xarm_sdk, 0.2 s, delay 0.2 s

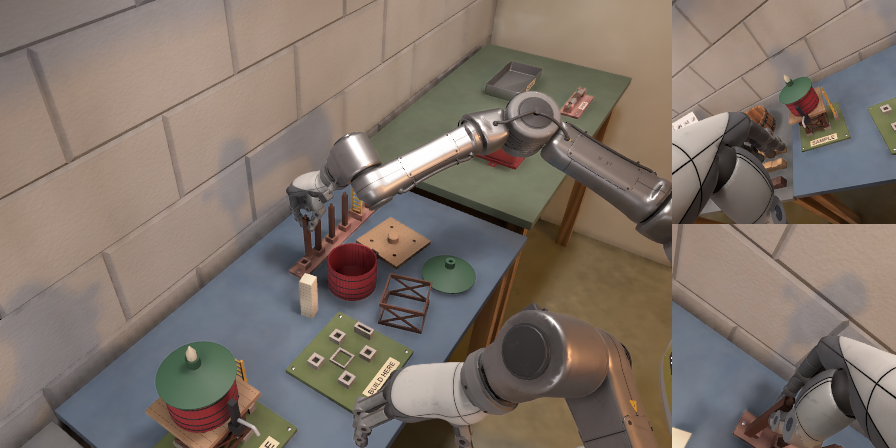R 851 -216 180, 0 0 -100, 93 -36 0, 0, tips 17 40 133, 17 61 134, 7 48 71, -11 45 62. L 555 302 330, 0 0 -100, -100 0 0, 104, tips 9 10 133, 25 -112 135, 6 -113 135, -11 -113 131. Base. Camera 558 682 969, 19 -74 -64, -97 -24 -1
right.set_servo_cartesian([851.1, -216.3, 179.6, 179.8, -0.2, 68.7])
right.set_gripper_position(0)
right.move_thumb(16.9, 40.2, 133.0)
right.move_index(17.5, 60.9, 134.0)
right.move_middle(6.8, 47.7, 71.0)
right.move_ring(-10.7, 44.6, 62.1)
left.set_servo_cartesian([555.5, 301.8, 330.2, 179.9, 0.0, -89.9])
left.set_gripper_position(850)
left.move_thumb(8.8, 9.9, 133.1)
left.move_index(24.9, -112.4, 134.9)
left.move_middle(6.5, -112.6, 135.3)
left.move_ring(-11.3, -113.2, 131.3)
base.move(0.0, 0.0, 0.0)

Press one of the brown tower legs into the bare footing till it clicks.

right.set_servo_cartesian([803.4, -133.0, 216.8, 180.3, 0.1, 68.7])
right.move_thumb(20.3, 72.7, 116.1)
right.move_index(24.4, 29.3, 115.9)
right.move_middle(6.8, 48.2, 68.0)
right.move_ring(-10.7, 46.2, 60.5)
left.set_servo_cartesian([556.1, 302.0, 330.1, 179.9, 0.0, -89.9])
